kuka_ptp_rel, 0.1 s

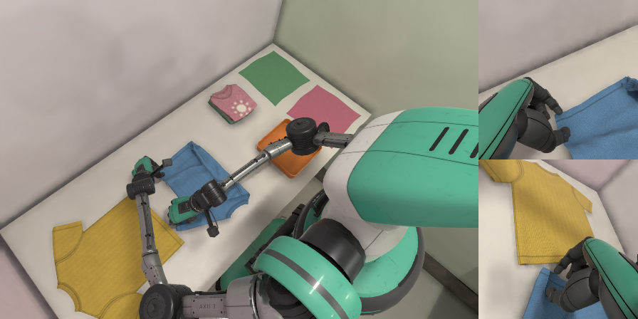R joints 60 -2 -88 82 34 -56 34, 384 232 44, 1 -1 -100, 56 83 0, 12, tips 15 28 124, 15 66 125, 7 44 74, -10 40 66, -21 39 59. L joints 47 44 -57 80 66 -38 26, 589 168 44, -5 -41 -91, -99 11 0, 11, tips 15 -28 124, 15 -65 126, 7 -43 74, -10 -40 66, -21 -39 60. Torso joints 276. Base. Camera 140 344 992, 26 -39 -88, -71 -69 10

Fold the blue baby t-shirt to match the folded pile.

R: PTP_REL {A1 -0.19, A2 -0.01, A3 -0.11, A4 -0.24, A5 -0.16, A6 0.27, A7 -0.03}
R: GRIP(11.5)
L: PTP_REL {A1 -0.31, A2 -0.03, A3 -0.01, A4 -0.31, A5 0.18, A6 0.40, A7 -0.43}
L: GRIP(10.7)
